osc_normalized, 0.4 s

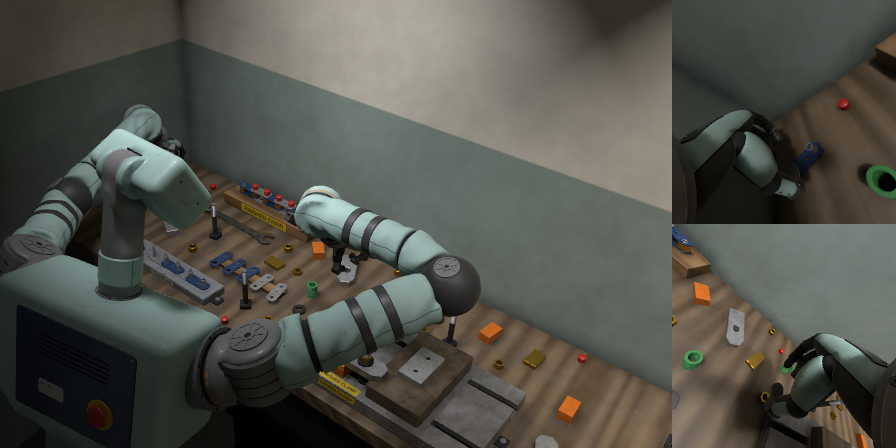R 503 -193 121, 0 0 -100, 94 -35 0, 15, tips 14 20 90, 14 60 92, 5 36 63. L 744 437 46, 0 0 -100, -99 -15 0, 22, tips 13 -16 91, 13 -63 92, 5 -37 62. Base. Camera -498 -643 942, 75 37 -55, 46 -89 4

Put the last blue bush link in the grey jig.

[-0.004, -0.001, 0.002, 0.000, 0.000, 0.000, 0.62, 0.000, 0.000, 0.000, 0.000, 0.000, 0.000, 0.000, 0.000, 0.000, 0.011, 0.000, -0.072, 0.000, -0.004, 0.043, 0.46, 0.000, 0.000, 0.000, 0.000, 0.000, 0.000, 0.000, 0.000, 0.000, 0.000, 0.000, 0.000]
